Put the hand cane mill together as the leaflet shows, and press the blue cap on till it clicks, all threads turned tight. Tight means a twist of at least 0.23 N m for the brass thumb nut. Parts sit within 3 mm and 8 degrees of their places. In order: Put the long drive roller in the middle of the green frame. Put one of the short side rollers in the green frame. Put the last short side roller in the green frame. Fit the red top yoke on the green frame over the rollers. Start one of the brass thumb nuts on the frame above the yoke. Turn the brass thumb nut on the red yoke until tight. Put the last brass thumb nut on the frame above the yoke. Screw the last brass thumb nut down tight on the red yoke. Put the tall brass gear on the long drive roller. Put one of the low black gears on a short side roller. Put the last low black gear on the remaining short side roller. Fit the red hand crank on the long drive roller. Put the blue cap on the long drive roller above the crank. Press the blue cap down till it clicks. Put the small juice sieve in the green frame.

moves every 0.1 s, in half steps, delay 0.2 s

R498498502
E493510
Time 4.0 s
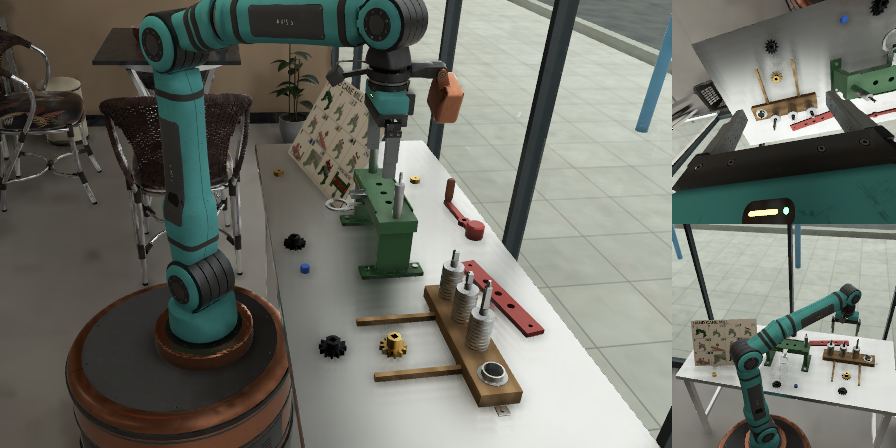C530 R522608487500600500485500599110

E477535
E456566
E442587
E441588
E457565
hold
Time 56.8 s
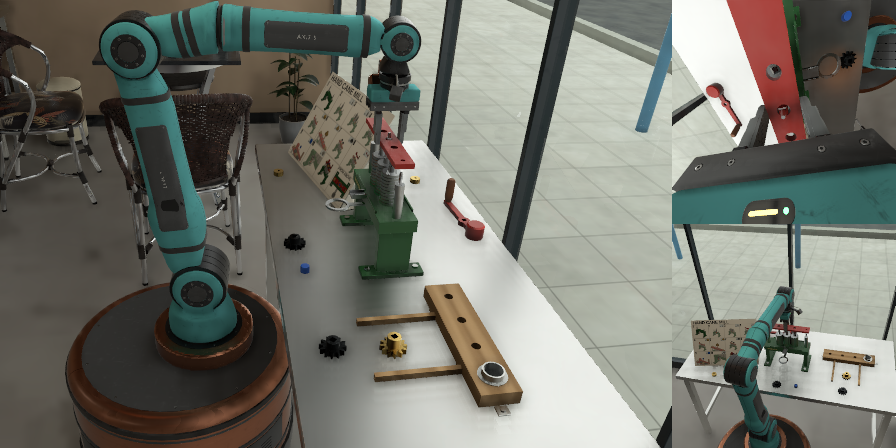C530 R536635574500600500401500483044

R498506500
R498508500
R498506500
R498506500
R498506500
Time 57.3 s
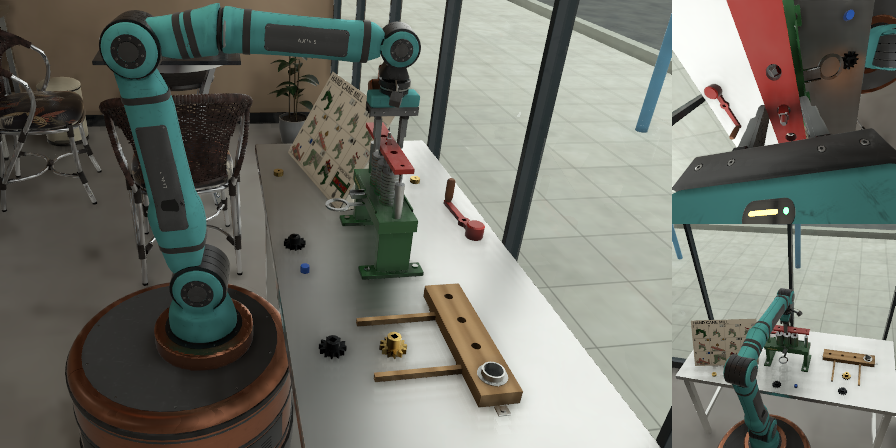C530 R536638574500600500401500483044

R498506500
R498506500
R498506500
R498506500
R498506500
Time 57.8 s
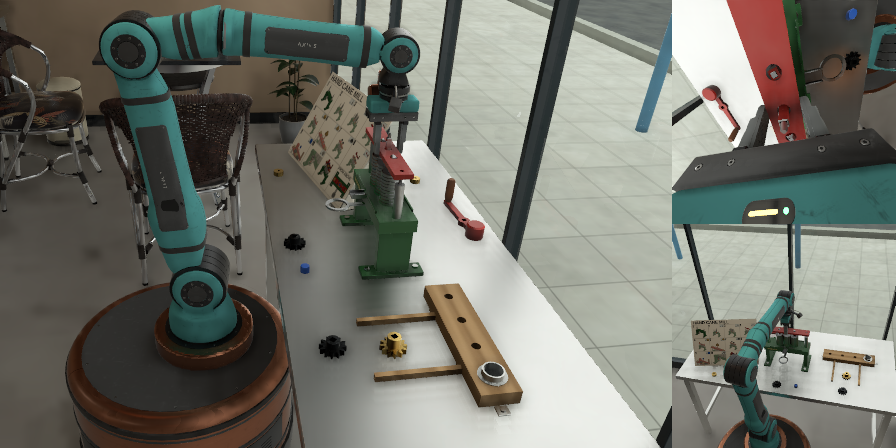C530 R536641574500600500401500483044

R498506500
R498506500
R498510500
R498512500
R498510498
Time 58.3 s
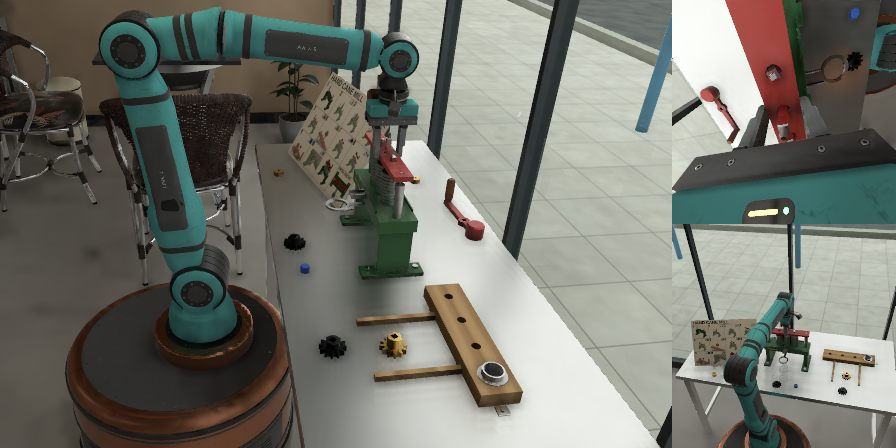C530 R536644574500600500401500483044

hold
hold
hold
R498500500498500500514
hold
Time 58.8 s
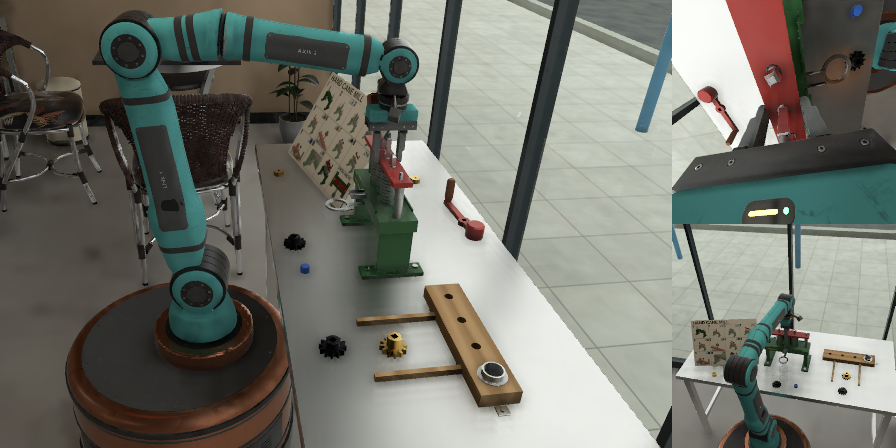C530 R536646574500600501401500483044

hold
hold
R498498500
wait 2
R498486500
R498472500
R498454500
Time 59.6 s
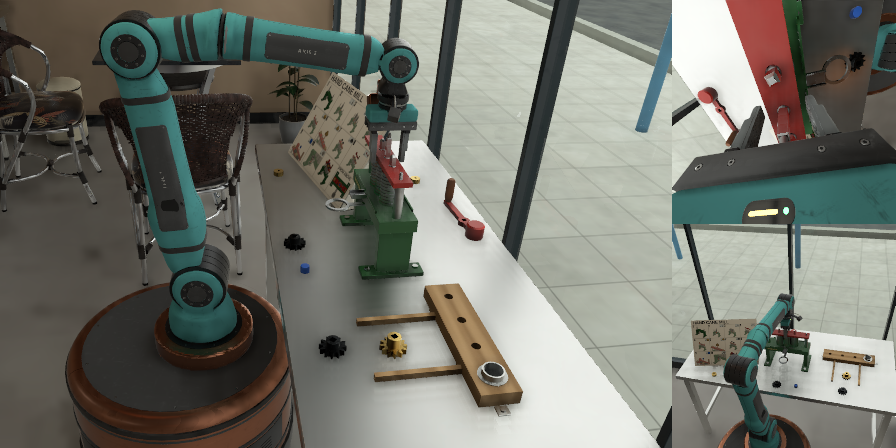C530 R536647574500600500401500483058

R496442499
R498434500
R498432500500500500497
R498430500500500498497
R498430502
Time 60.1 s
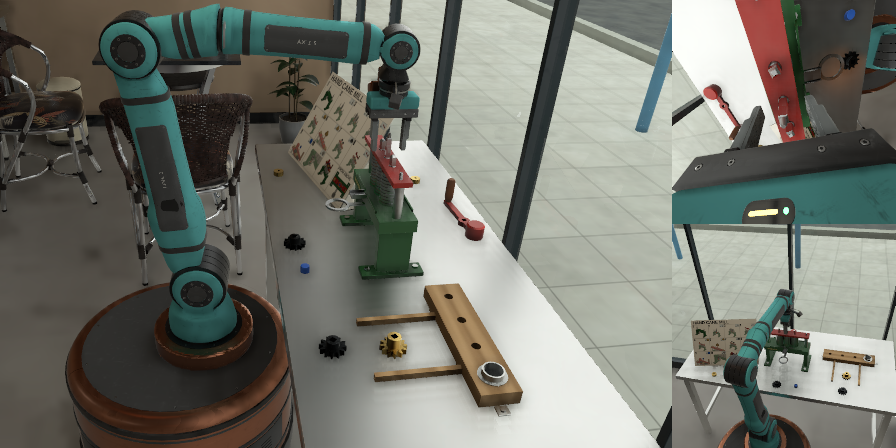C530 R536638574500600500401500483058

R493434505
R490444512
R476472530
R461500550
R445524574
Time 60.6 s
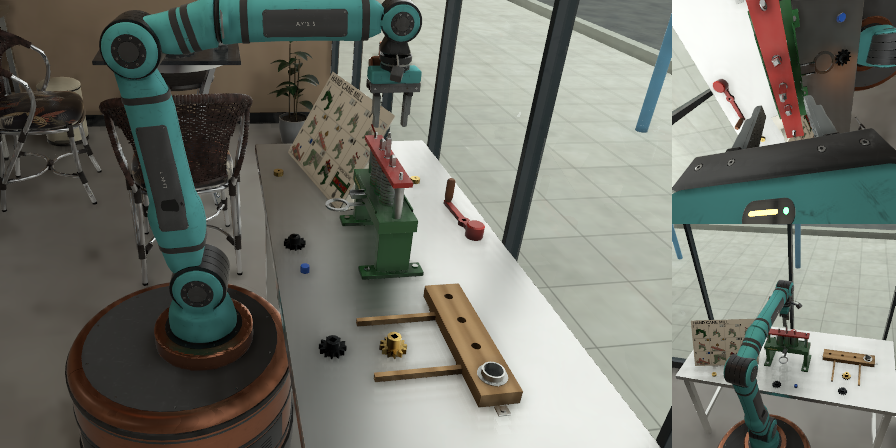C530 R535624575501600501401501483055

R432536590
R428542599
R424546600
R424550600
R426554601
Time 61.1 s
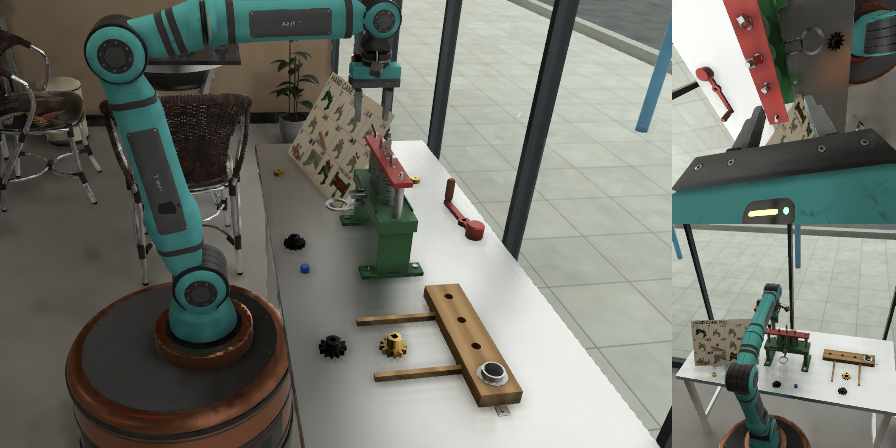C530 R525628590501600500401501483055

R428562597
R431568594
R434576590
R434578588
R436580588
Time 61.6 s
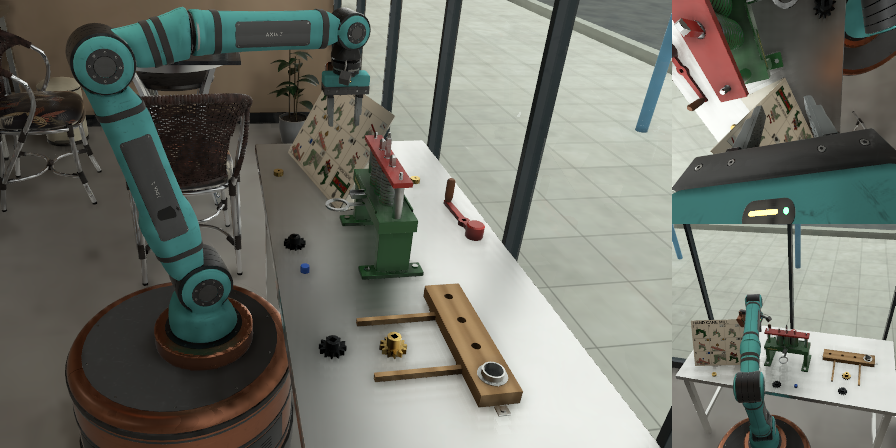C530 R509640611501600500401501483055

R434580588
R434580588
R434582588
R434580588502502502500
R436582588
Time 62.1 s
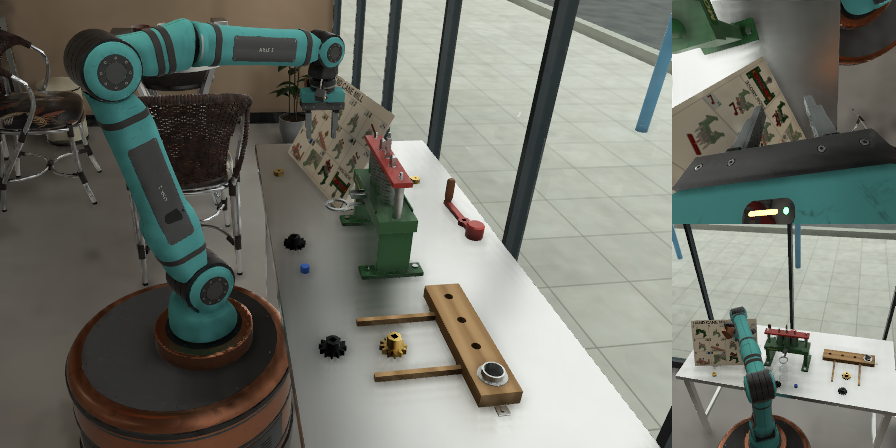C530 R496657630501600500401501483055

R436580588
R435580588
R435582589
R435580589
R437578585
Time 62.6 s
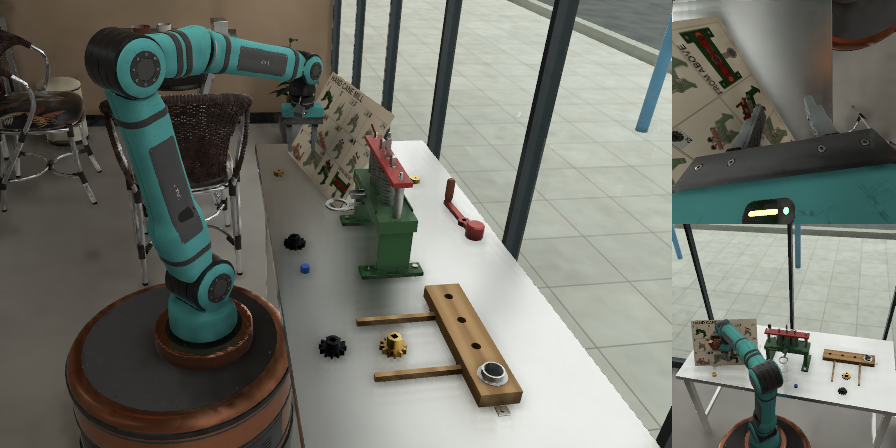C530 R482675648500600499401500484055

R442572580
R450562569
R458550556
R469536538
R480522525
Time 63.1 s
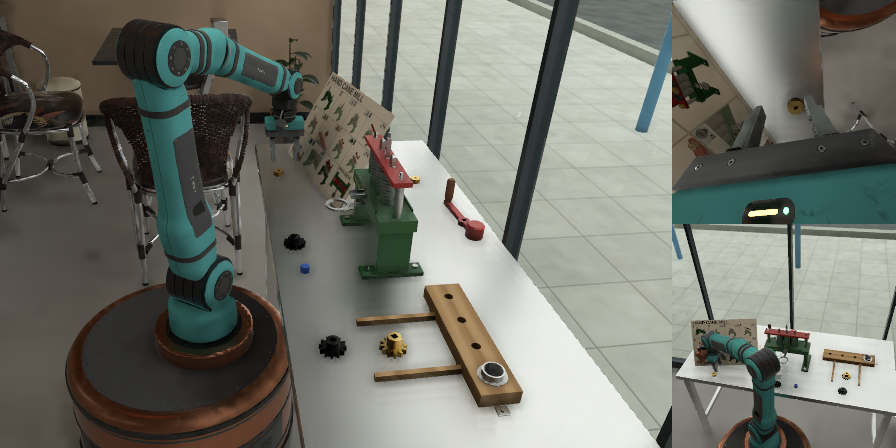C530 R470691666500600500401500484055

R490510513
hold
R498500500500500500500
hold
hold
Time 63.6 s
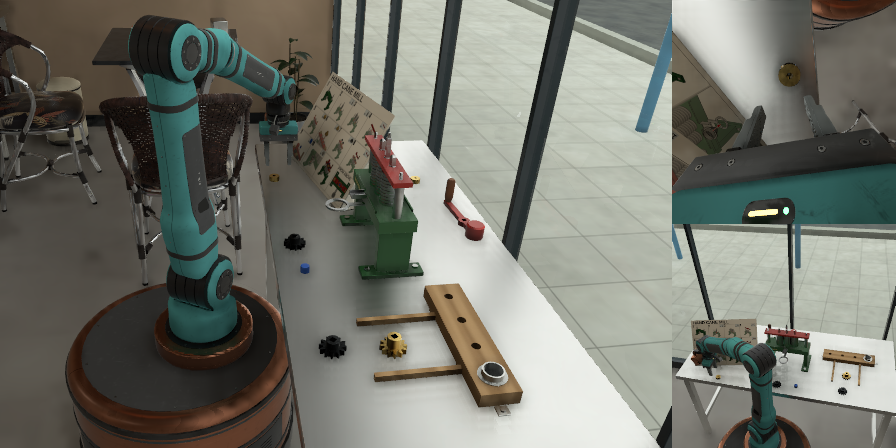C530 R466696672500600500401500484055

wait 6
R498498489
R495498479
R490496462
R486496451
R484496447
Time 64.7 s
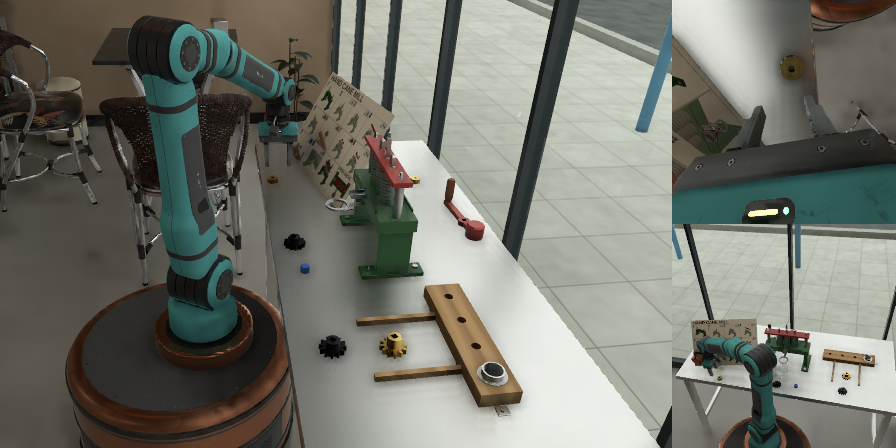C530 R465696670500600500401500484055

R484498449
R488496462
R492498474
R496498487
hold
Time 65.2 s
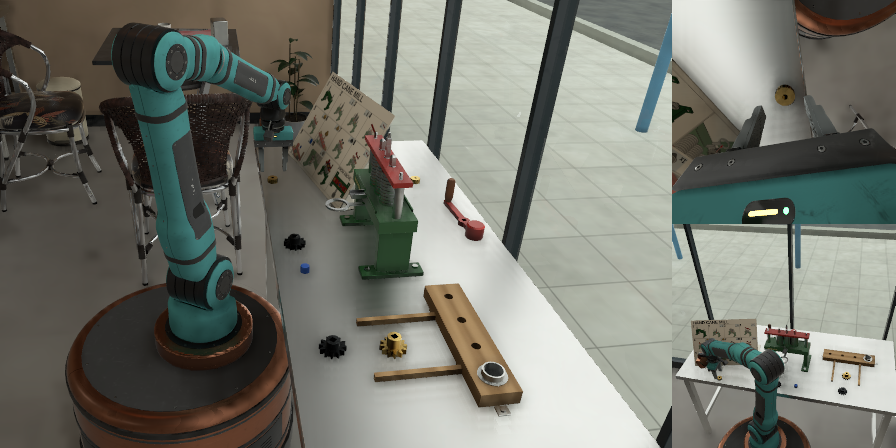C530 R462696660500600500401500484055

R498498498
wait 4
R498508500
R498518500
R498532500
R498540500
R498536500
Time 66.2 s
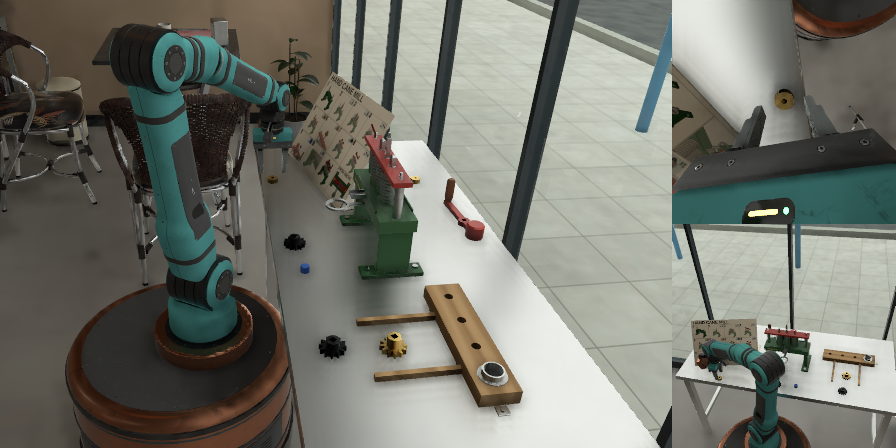C530 R462697659500600500401500484055

R498526500
R498512500
hold
hold
hold
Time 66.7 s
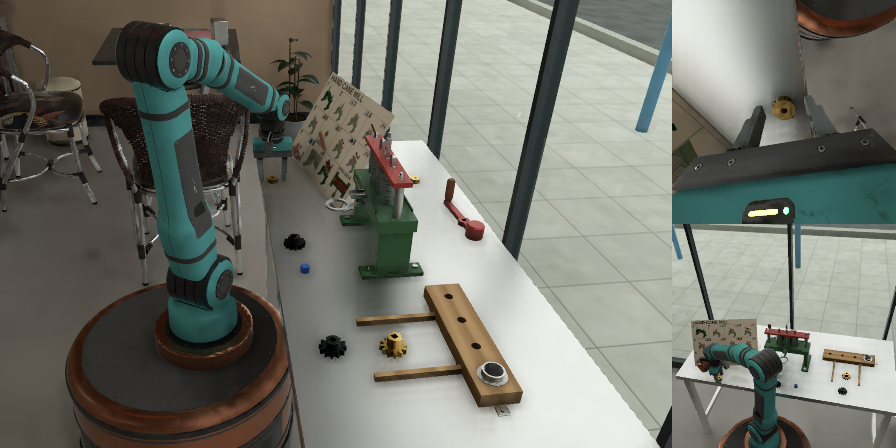C530 R462704659500600500401500484055

R500498498500498500463
hold
hold
hold
hold
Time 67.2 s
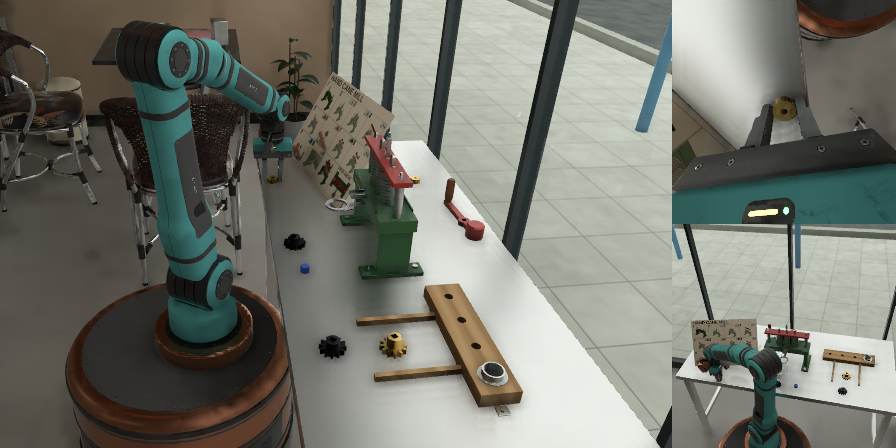C530 R462704659500600500401500483028

hold
R498486500
R498470498
R504446490
R512430478
R530422455
R546422431
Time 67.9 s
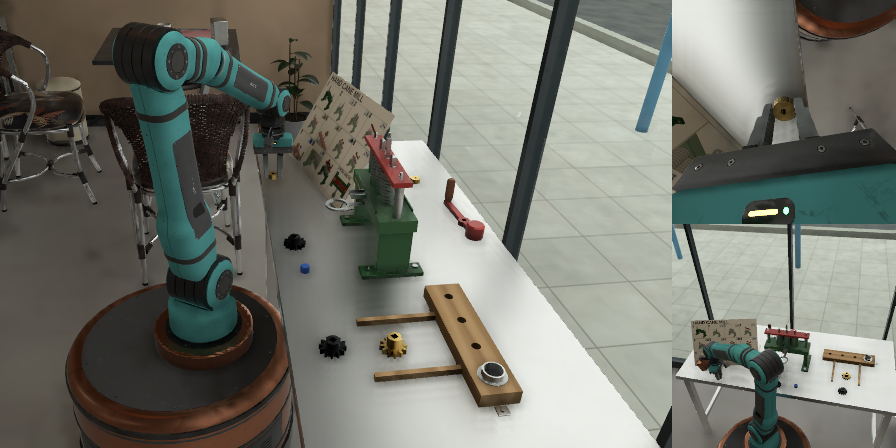C530 R463699659500600500401500483028

R558424413
R563424405
R564424401
R566424402
R566424402
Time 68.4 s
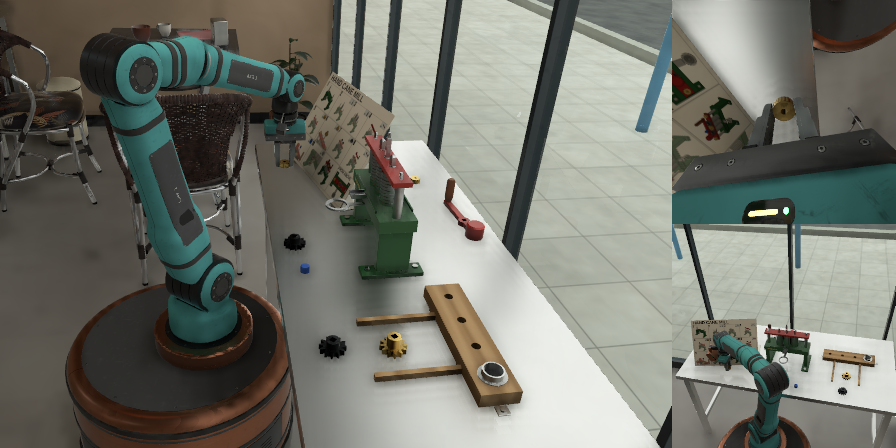C530 R473683643499600501401499483028

R566424402
R566424402
R565424404
R565426404
R565424404
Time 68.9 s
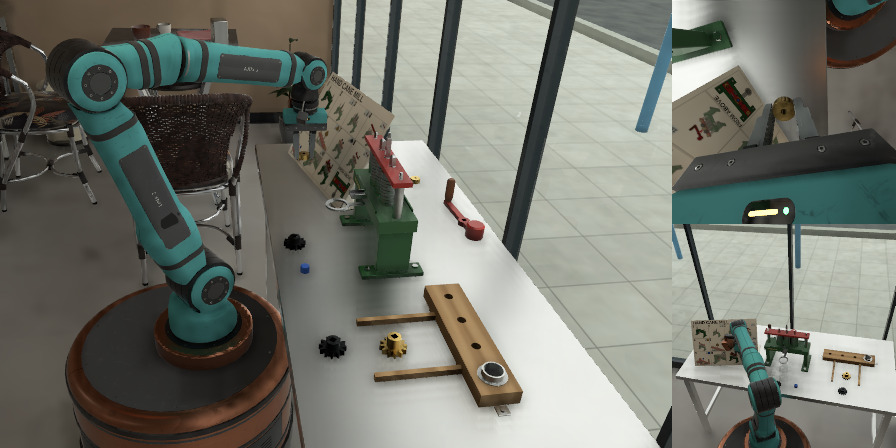C530 R487667623499600501401500483028

R566424402
R566424402
R566424402
R565424404
R565424404
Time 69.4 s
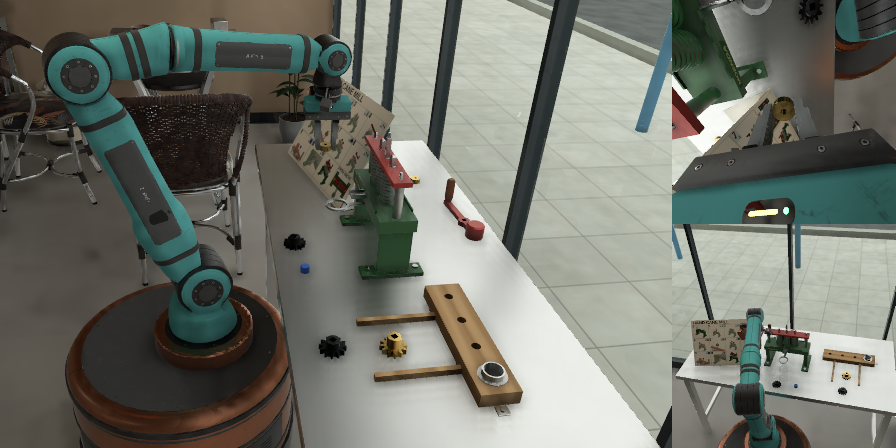C530 R501651602500600501401500483028

R567424404
R568424402
R566426402
R563432407
R558442413
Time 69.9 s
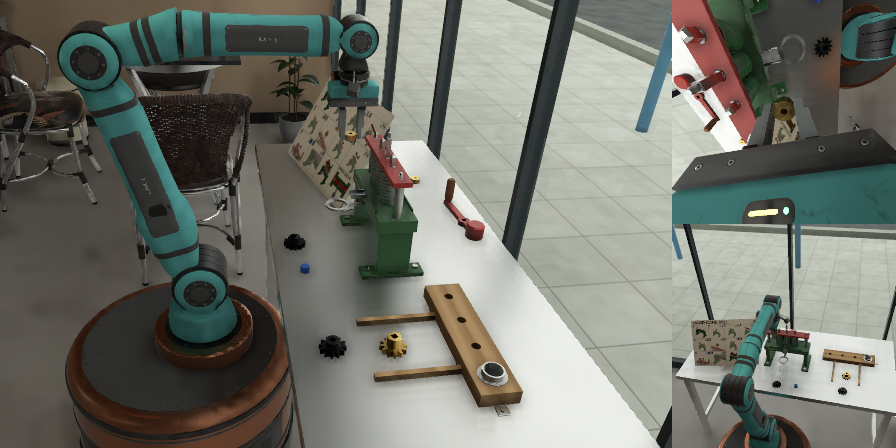C530 R516635582500600501401500483028

R560464411
R563484405
R570502399
R571510397
R565516406
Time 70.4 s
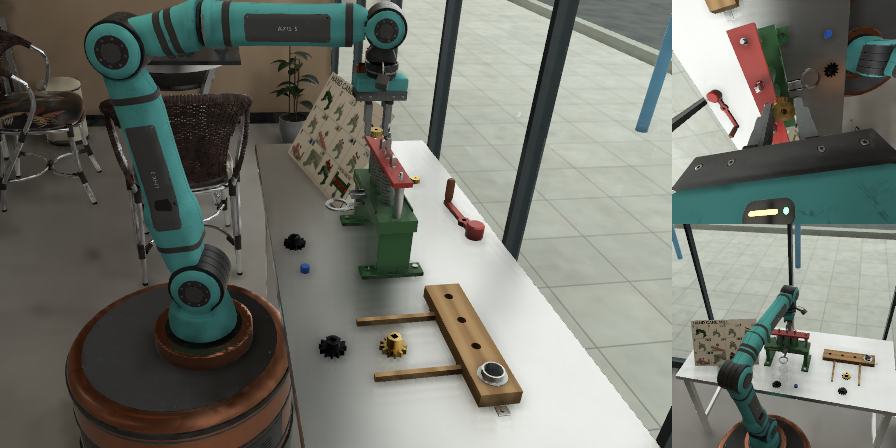C530 R529627563500600501401500483028

R554522420
R535536447
R519546471
R506546491
R500534498
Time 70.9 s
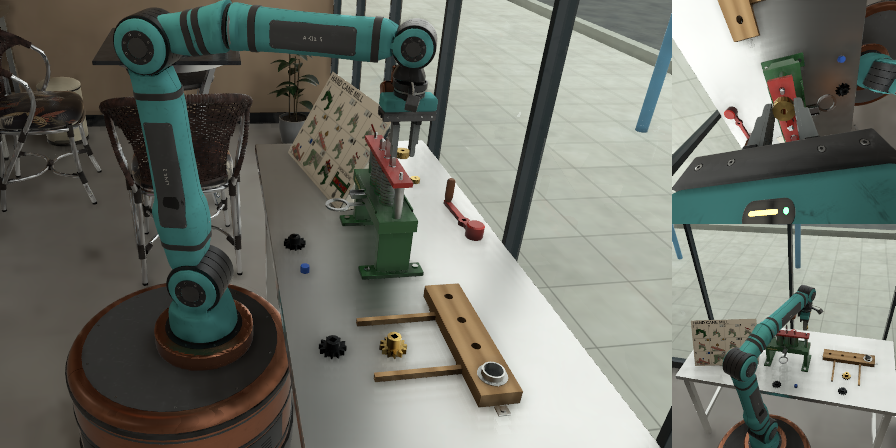C530 R541632546500600500401500483028

R498518502
hold
hold
R498498500
hold
hold
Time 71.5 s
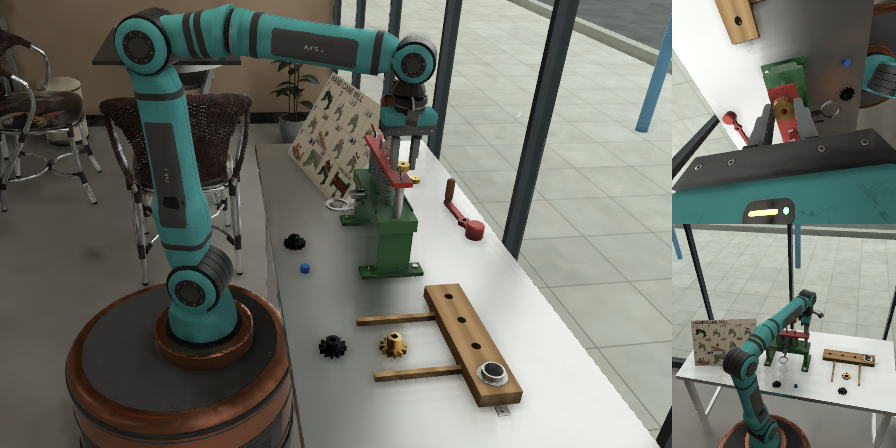C530 R541638545500600500401500483028

hold
hold
hold
R498498502
R497498504
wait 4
R496498499500502500500
R496500499
R496504501502502498500
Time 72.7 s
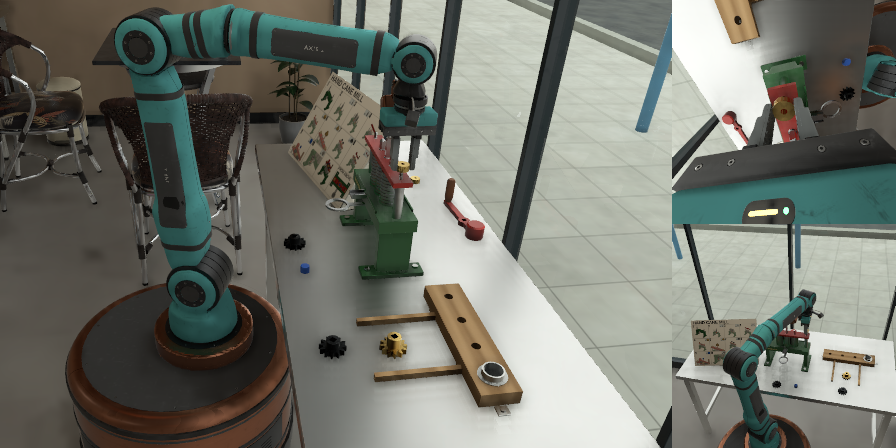C530 R541638545500600500401500483028

R496508501
R498510502
R498510500
R498508500
R498510500
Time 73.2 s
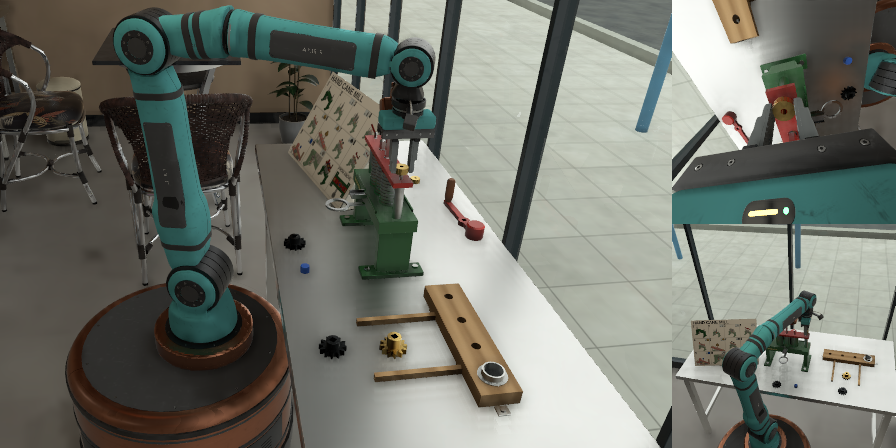C530 R541640545500600501401501484028

R498508500
R498508502
R498506502
hold
hold
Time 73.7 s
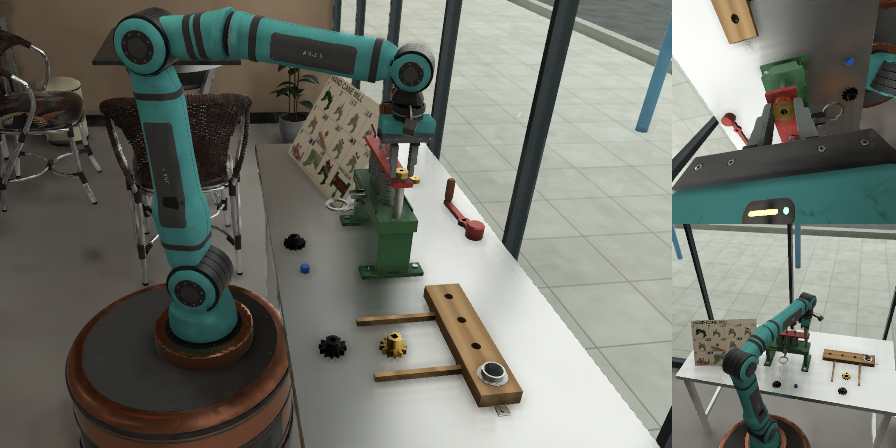C530 R541642545500600501401501484028

R498500500500544500500
R498500500500588500500
R498500500500626502500
R498500500500634502500
R498500500500636502500
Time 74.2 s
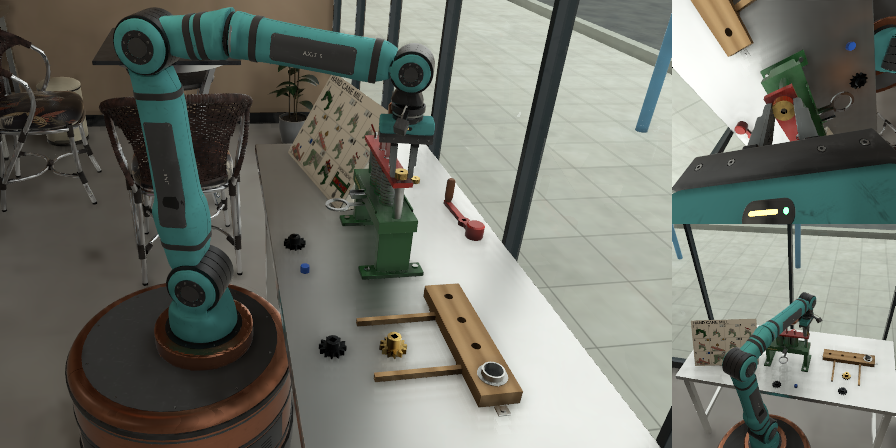C530 R541642545501600501401500514027

R498498501500636500500
R497498500500638500500
R497498500500638500500
R497498501502636501500
R497498501502636501500
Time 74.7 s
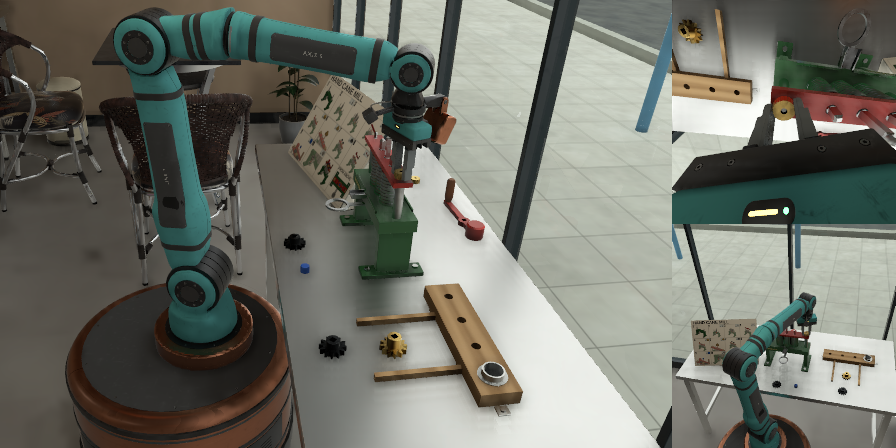C530 R541642545501600500450500587027

R496498502502636502500
R496498500502636502500
R496498501502636501500
R496498502501636502500
R497498503501636502500
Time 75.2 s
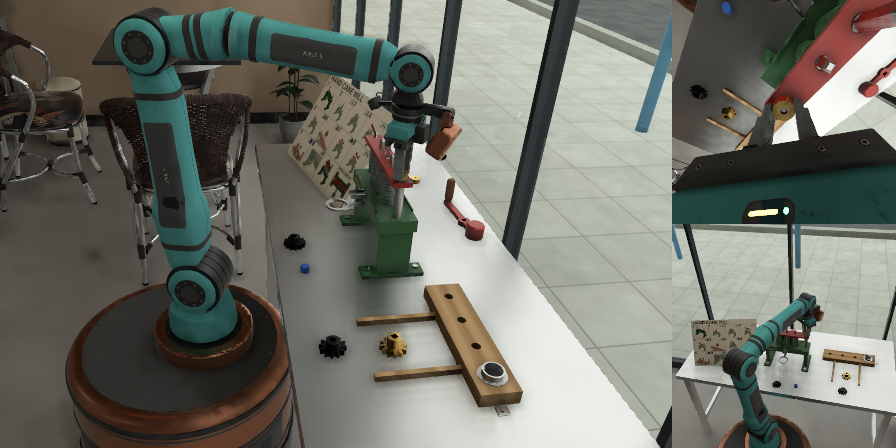C530 R541642545501600500555499583027

R497498500502636501500
R497498501502636501500
R498498501502636501500
R498498502502636500500
R498498502502636502500
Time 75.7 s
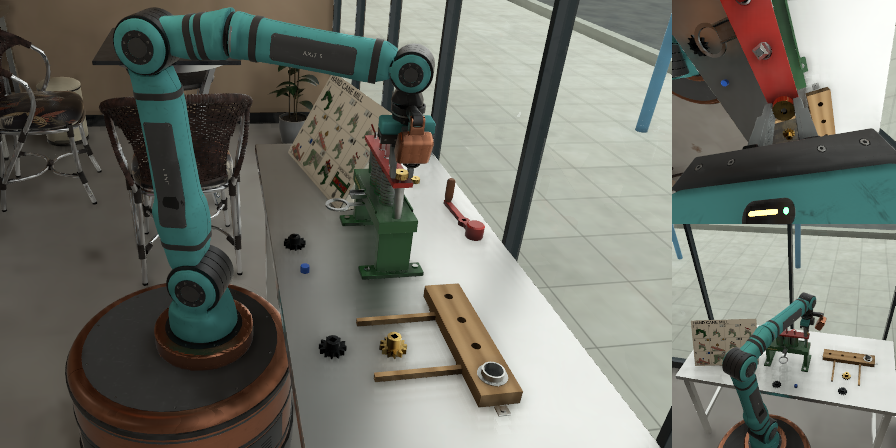C530 R541642545501600500600500498027

R498498501501636502500
R498498501501636502500
R499498501501636501500
R497498500502630501500
R497498501502592501500
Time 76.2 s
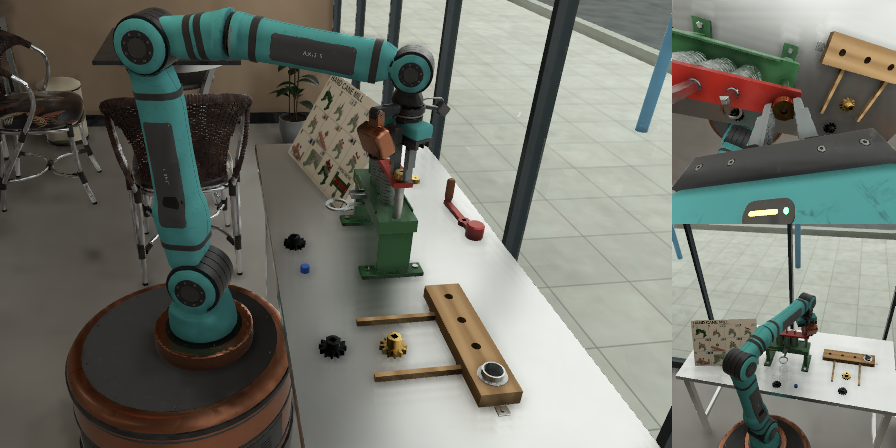C530 R541642545501600500551500414027

R498498501502542500510
R498498502502468500500
R498498502502410500500
R498498500500374500500
R498498500500362500500
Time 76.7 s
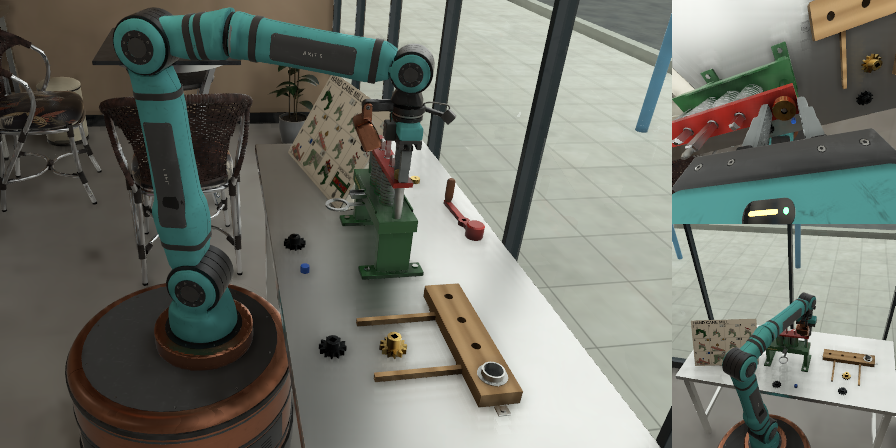C530 R541642545500600500509500400037

R497498501498360499500
R497498500498358499500
R498498501499358498500
R498496501499360498500
R498498501499360498500
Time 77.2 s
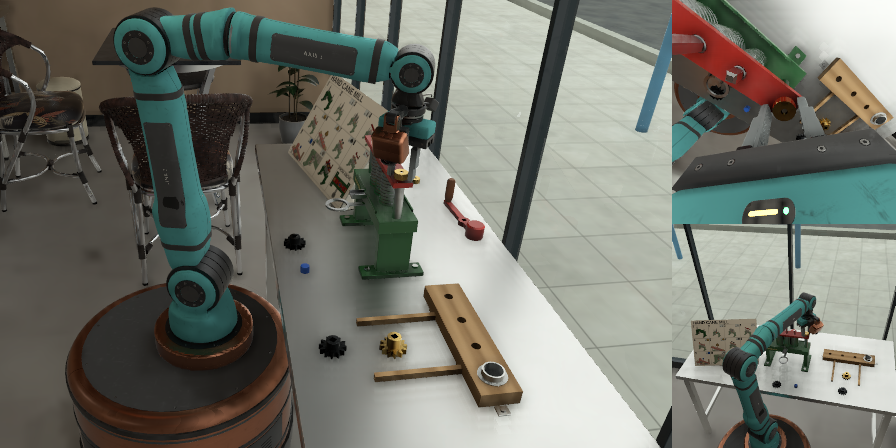C530 R541642545500600500592500461037

R498498500500360498500
R496498500500360500500
R498498499500360500500
R497498501500360500500
R499498501500358497500
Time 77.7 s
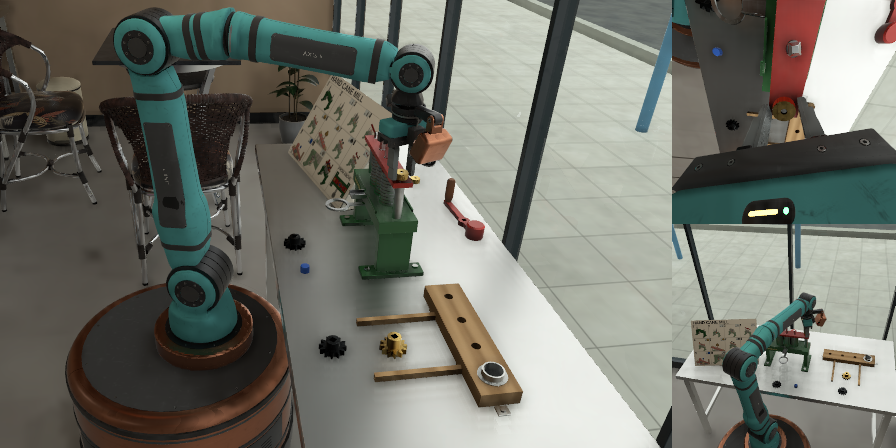C530 R541642545500600500580500560037

R498498501500358497500
R498496501499358498500
R498498498500360500500
R498498500500360500500
R498498500500360500500
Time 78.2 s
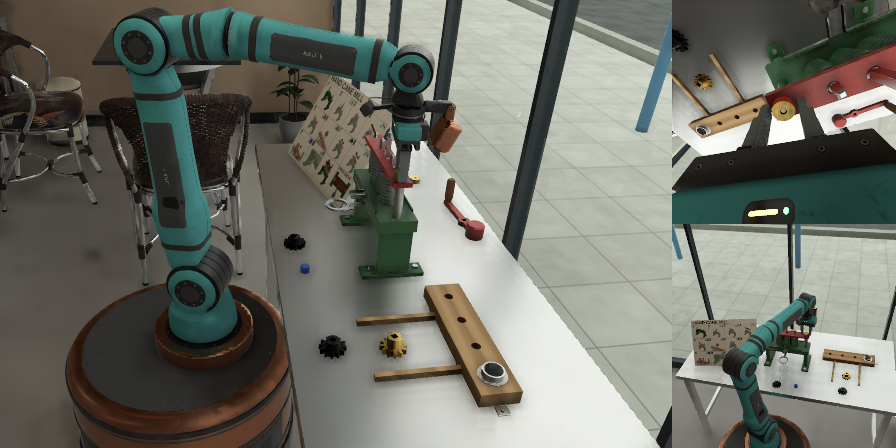C530 R541642545500600500488500599037

R497498501501360498500
R497498500501360498500
R497498500500360500500
R498498501499360498500
R498498501499358498500
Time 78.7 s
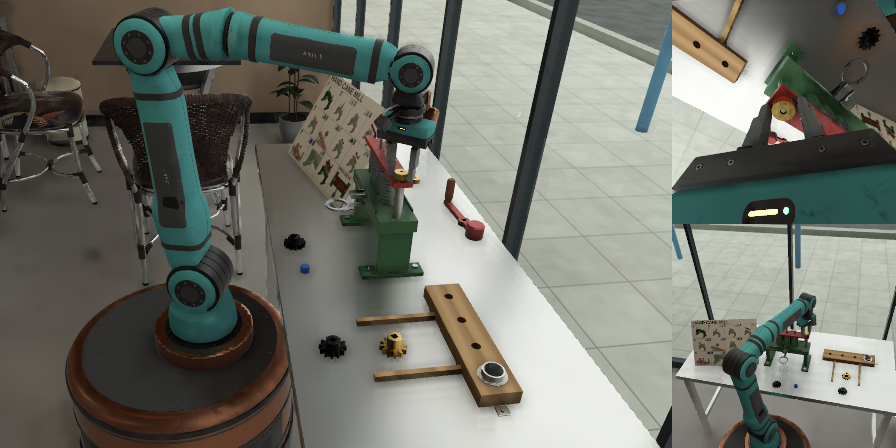C530 R541642545500600501408500540037

R498498500500358498500
R498498500498360500500
R498498499498360499500
R499498502498368499500
R497498500500406500500
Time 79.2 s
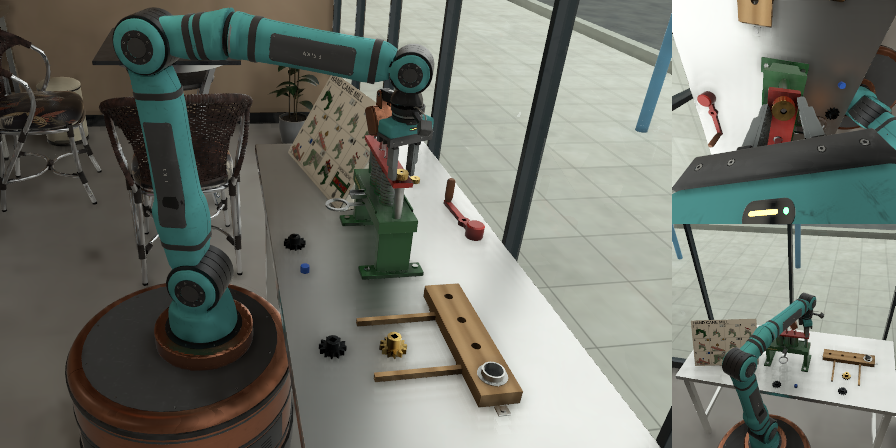C530 R541642545501600501419501441037

R498498501500450500500
hold
hold
hold
R498498501500544500481
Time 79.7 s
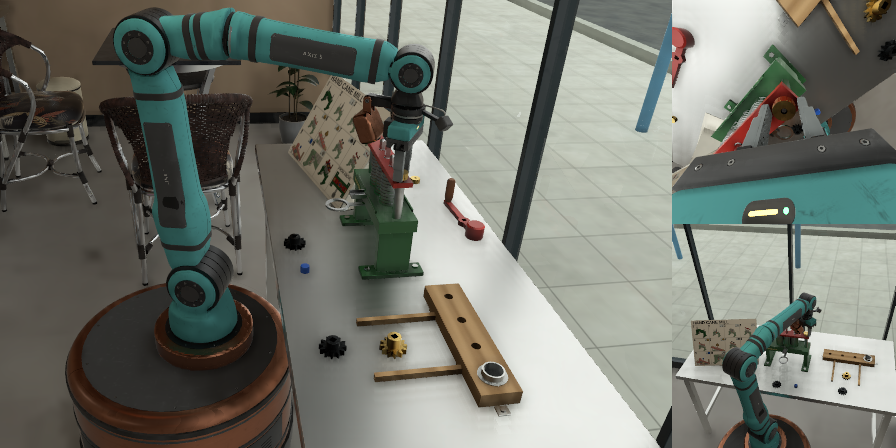C530 R541642545500600501460501408037

R498500501500588500500
R498500501500622500500
R498498501501630502500
R497498500501632501500
R497498501502632501500
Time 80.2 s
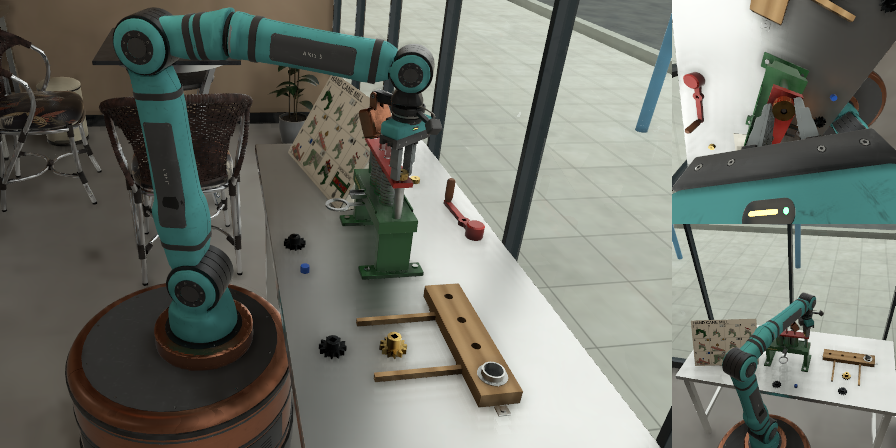C530 R541642545501600500422501438029

R497498501500632500500
R498498502500632500500
R498498500500632500500
R498498500500632502500
R498498501501632502500
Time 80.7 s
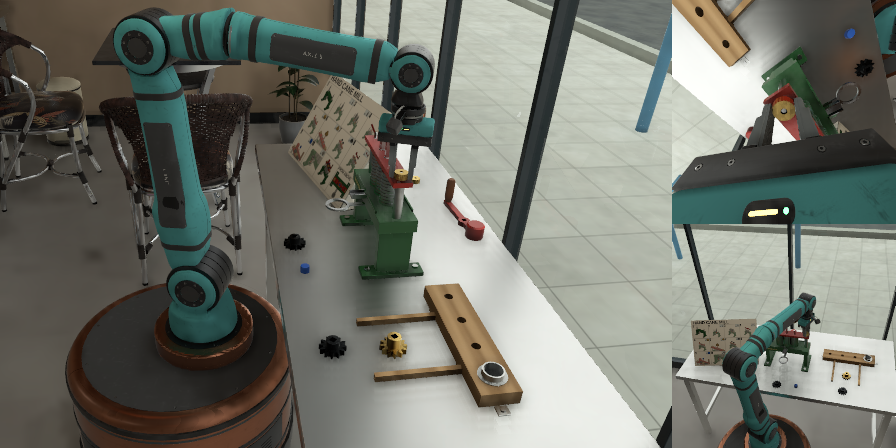C530 R541642545501600500405500530029

R497498499501632502500
R497498500500630500500
R497498501500630500500
R497498501500630500500
R498498502502632500500
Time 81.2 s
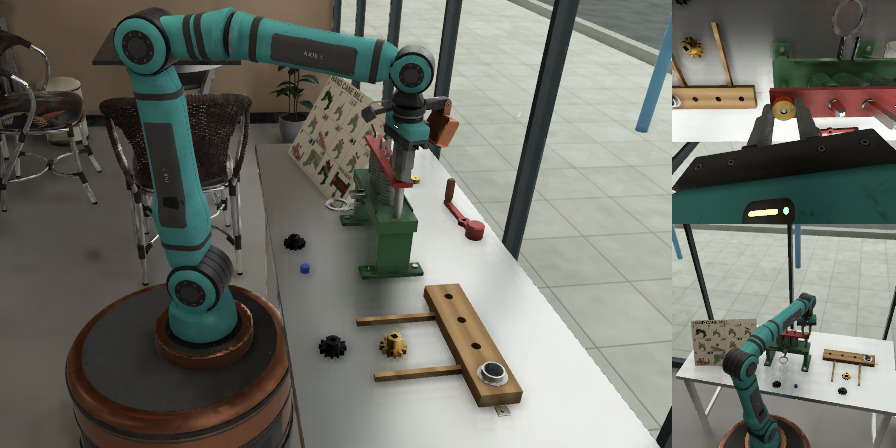C530 R541643545500600500471500596029

R496498502502632500500
R496498501502632500500
R496498502500632500500
R497498502501632502500
R497498500501632501500
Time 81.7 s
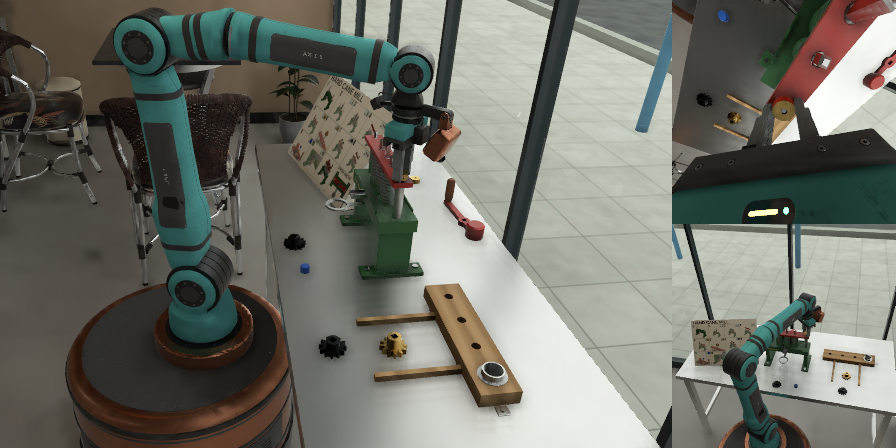C530 R541643545501600500563499577029

R497498501502632501500
R497498501502632501500
R498498502500630500500
R498498502500630502500
R498498500500630502500
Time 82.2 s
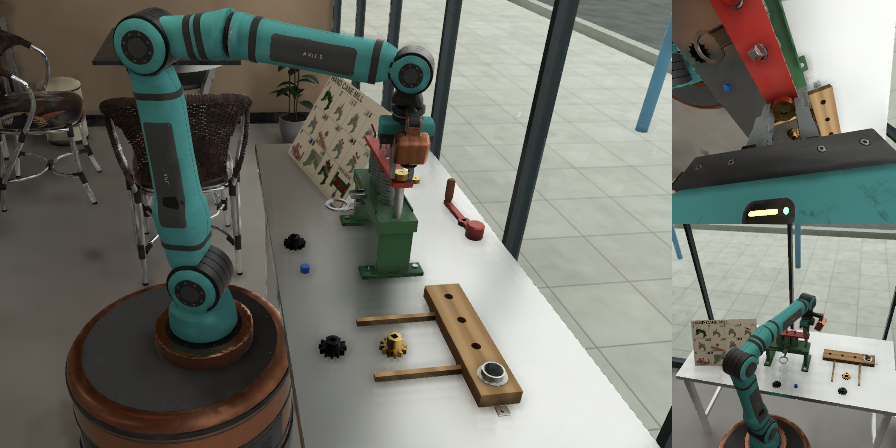C530 R541643545501600501600499491029

R498498501503632501500
R498498501501632502500
R499496501501632501500
R497496501502624501500
R497496501502588501500
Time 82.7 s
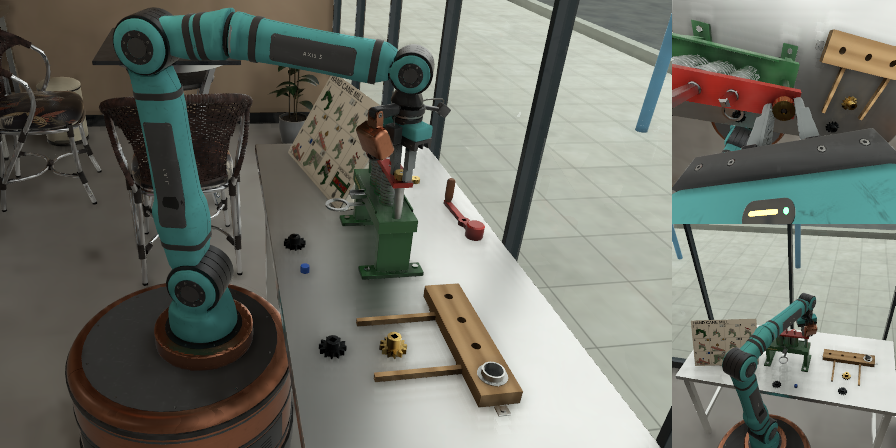C530 R541643545501600500549500413029

R498496502502540500510
R498496502502468500509
R498496502500412500500
R498496502500372500500
R498496501500360500500
